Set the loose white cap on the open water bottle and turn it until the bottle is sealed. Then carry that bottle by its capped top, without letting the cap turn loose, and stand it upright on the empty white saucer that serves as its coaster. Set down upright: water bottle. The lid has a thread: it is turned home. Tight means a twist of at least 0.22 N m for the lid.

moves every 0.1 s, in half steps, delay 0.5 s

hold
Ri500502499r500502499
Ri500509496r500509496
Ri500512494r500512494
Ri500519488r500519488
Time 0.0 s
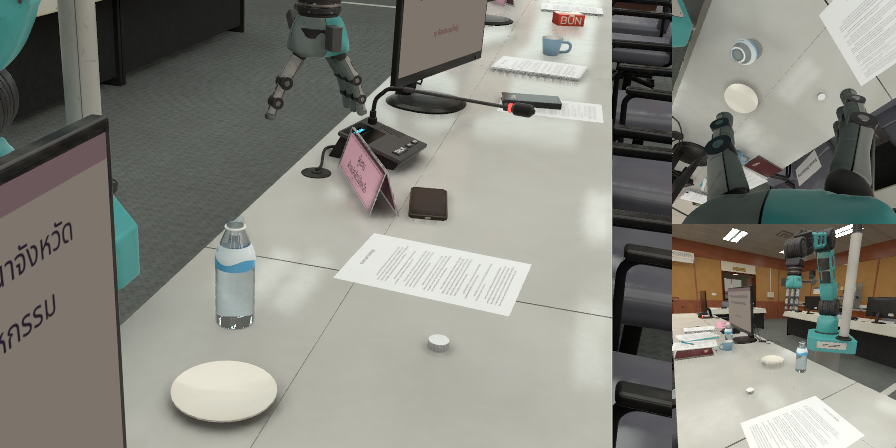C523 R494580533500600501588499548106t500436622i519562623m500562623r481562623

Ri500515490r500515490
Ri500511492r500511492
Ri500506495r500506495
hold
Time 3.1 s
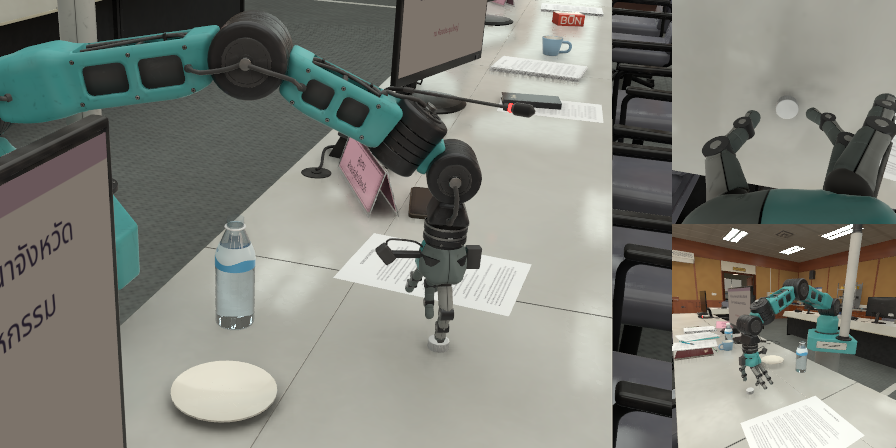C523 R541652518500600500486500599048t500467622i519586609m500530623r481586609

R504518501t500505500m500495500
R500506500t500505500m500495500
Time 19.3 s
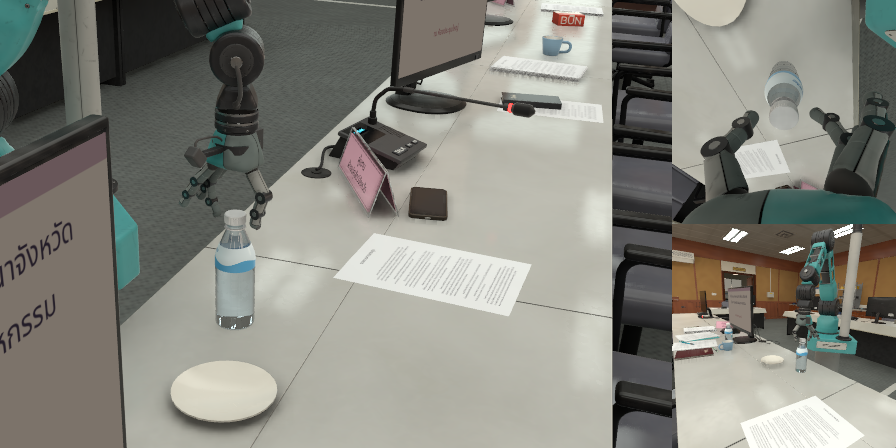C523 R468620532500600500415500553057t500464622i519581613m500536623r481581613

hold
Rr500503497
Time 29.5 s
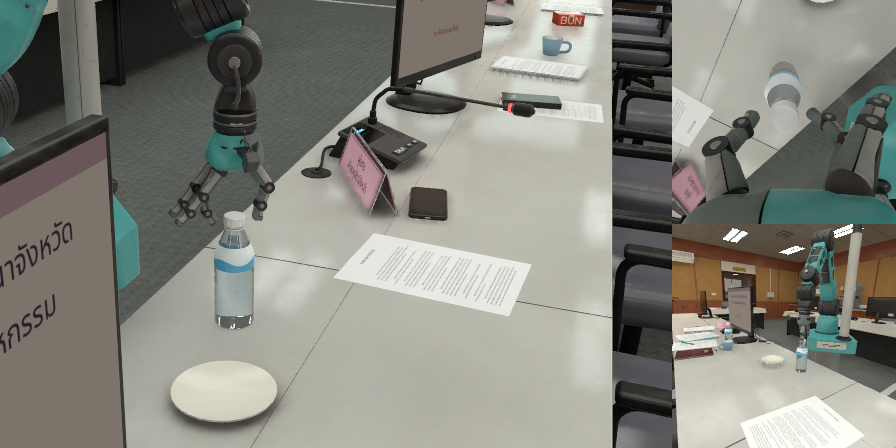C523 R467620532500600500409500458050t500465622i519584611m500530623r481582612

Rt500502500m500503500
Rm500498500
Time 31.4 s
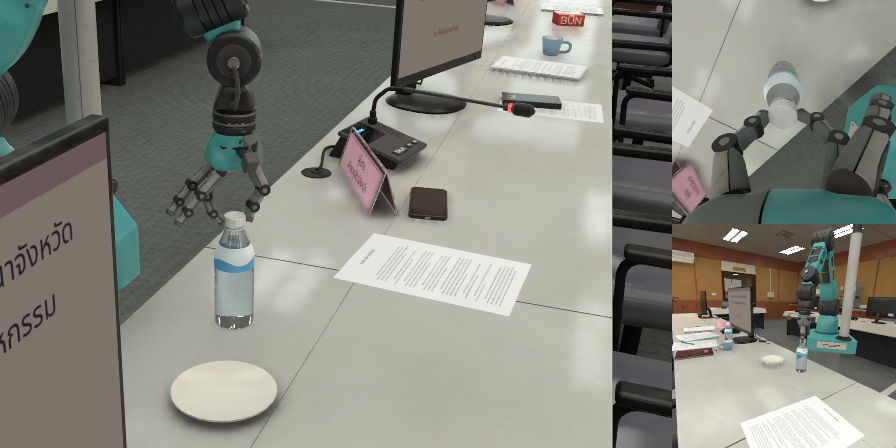C523 R467620532500600500409500459024t500479622i519582612m500518623r481584610

R500484494i500495503m500476490r500494503
R500480487r500494503
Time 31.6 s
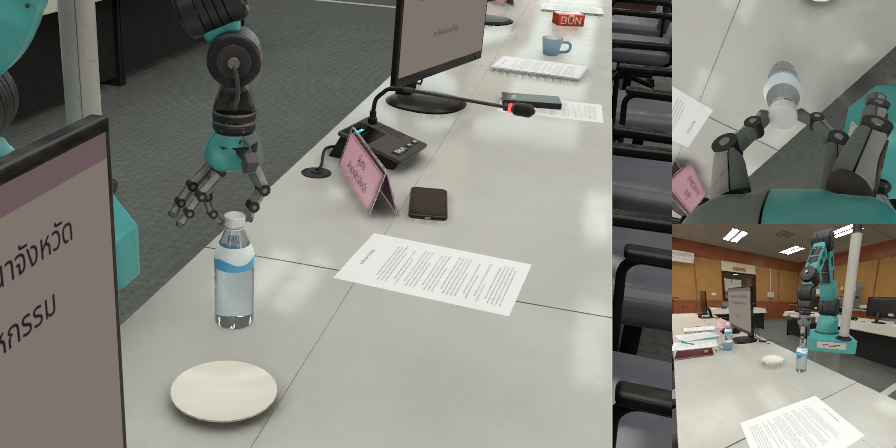C523 R467621532500600500409500459024t500479622i519580614m500518623r481581613

R502474475r500494503
R502474463
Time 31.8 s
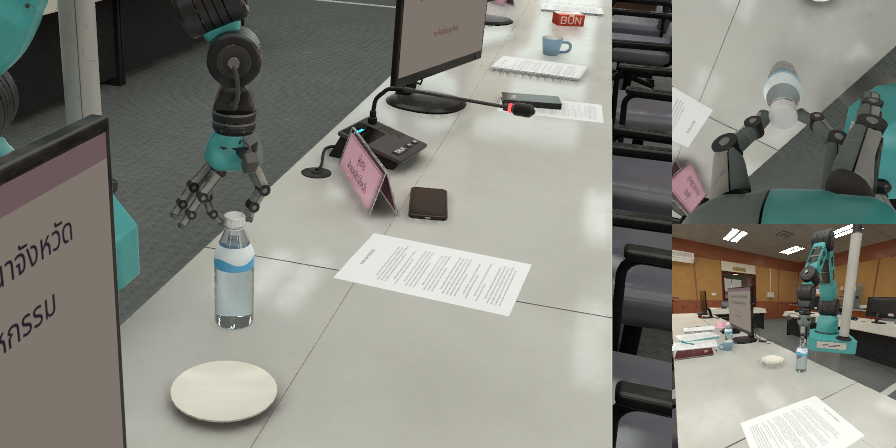C523 R467621532500600500409500459024t500479622i519577616m500518623r481578615

R503480448i500499501r500496502
R503484436499500502500
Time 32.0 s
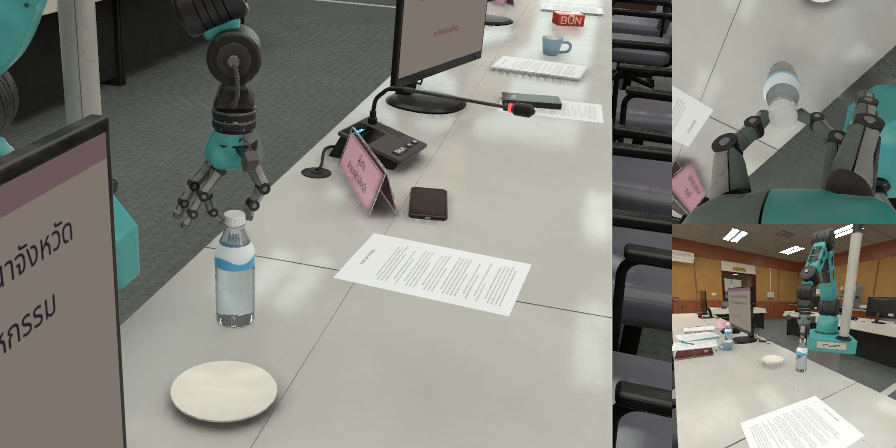C523 R467620532500600500409500459024t500479622i519573618m500518623r481574617

R503490425
R504496415i500502499
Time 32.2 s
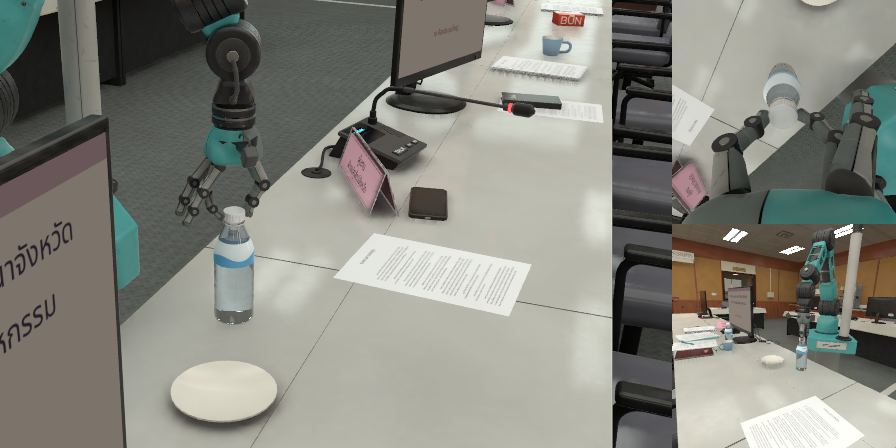C523 R467618530500600500409500459024t500479622i519570620m500518623r481570619

R504500408i500503498
R504500408i500504498
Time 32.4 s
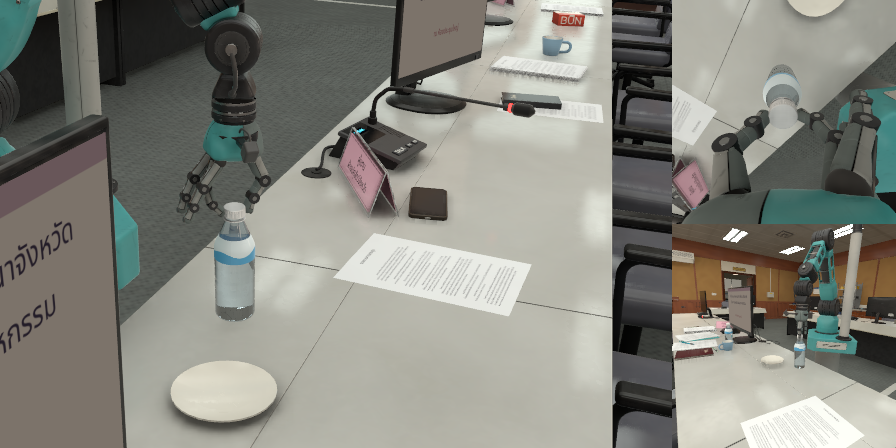C523 R468615526500600500409501459024t500479622i519570620m500518623r481567621

R504502415
R503502425
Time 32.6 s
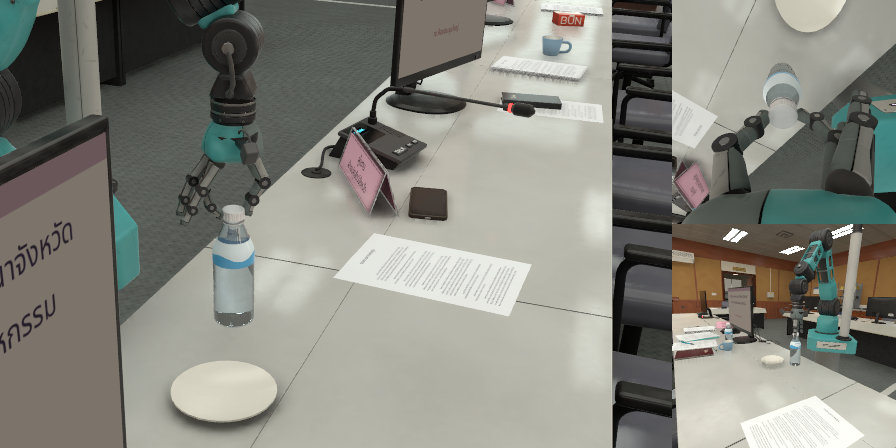C523 R468613519500600500409500458024t500479622i519570621m500518623r481566622

R502500439
R504500451500500500500
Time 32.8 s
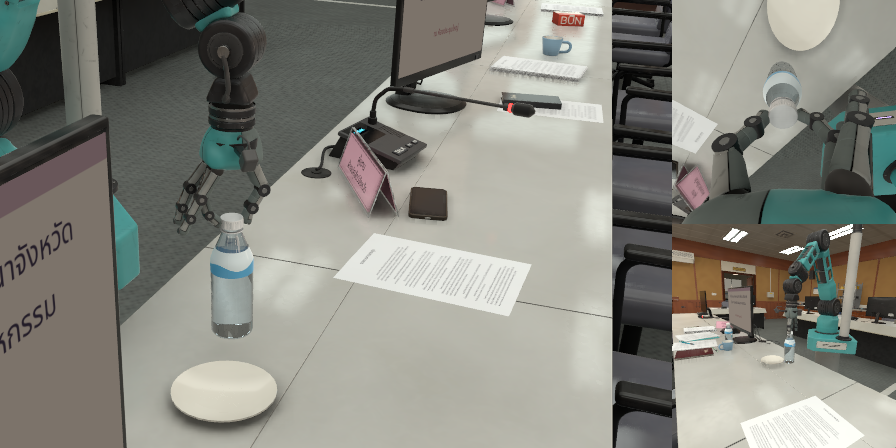C523 R469613510500600500409500459024t500479622i519570621m500518623r481565622

R504500465
R501498479
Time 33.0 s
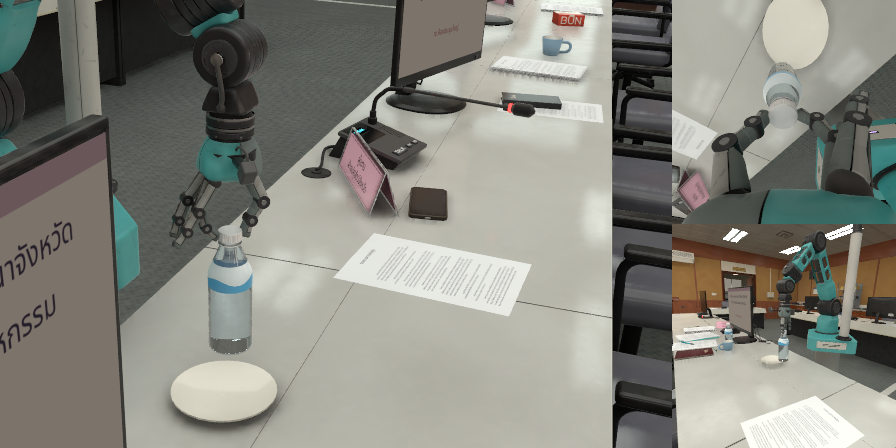C523 R469613499500600500409500458024t500479622i519571620m500518623r481565622

R499498491
hold
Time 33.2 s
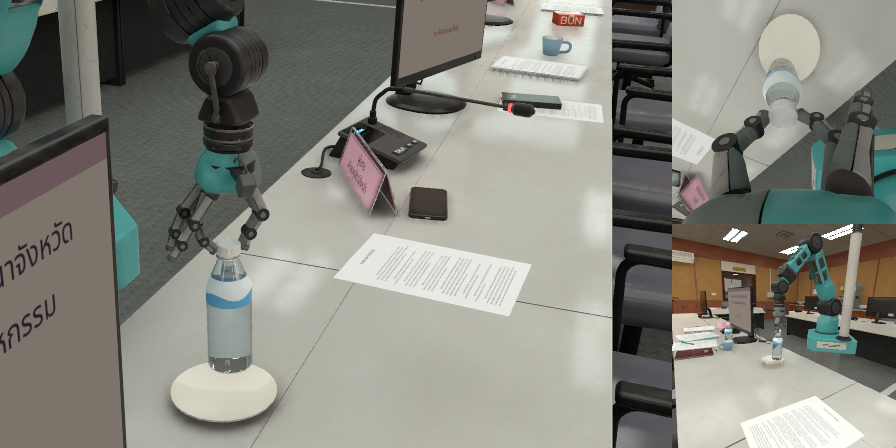C523 R470614491500600500409500458024t500479622i519573619m500518623r481565622

R500498500
hold
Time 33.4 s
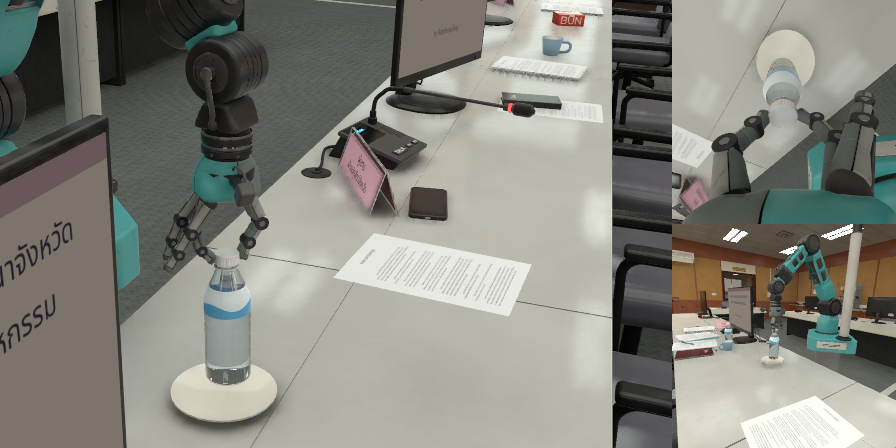C523 R470614485500600500409500458024t500479622i519574618m500518623r481565622

hold
R500504500
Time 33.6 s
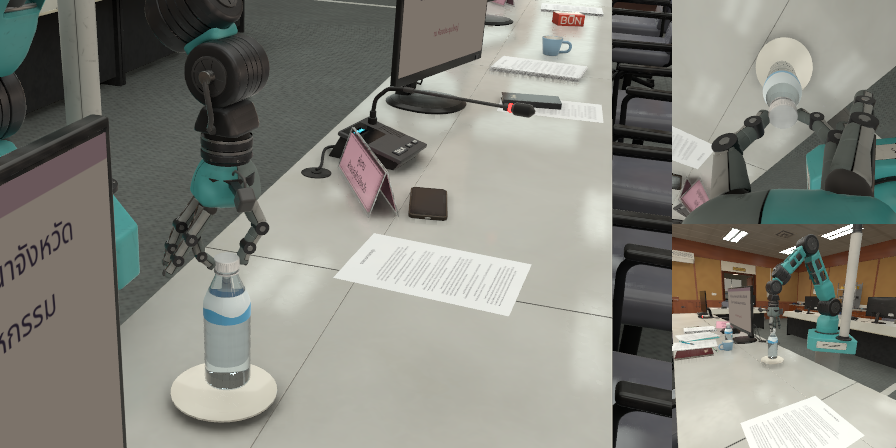C523 R470614483500600500409500458024t500479622i519574618m500518623r481565622

R498510499
R498514499
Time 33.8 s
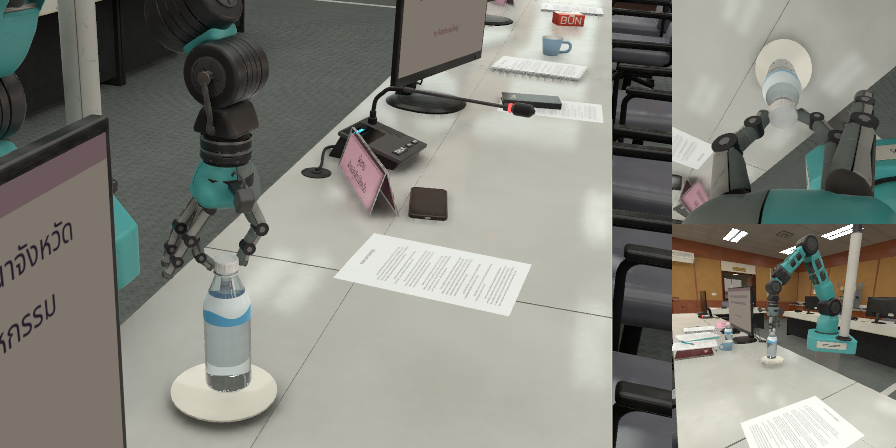C523 R470614482500600500409500458024t500479622i519574618m500518623r481565622

R498516499
R498514499
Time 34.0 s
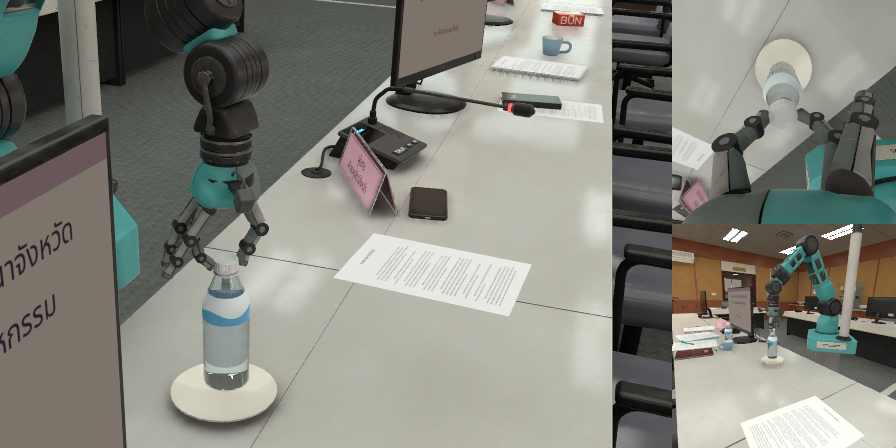C523 R470614482500600500409500458024t500479622i519574618m500518623r481565622

R496510501
R496506501
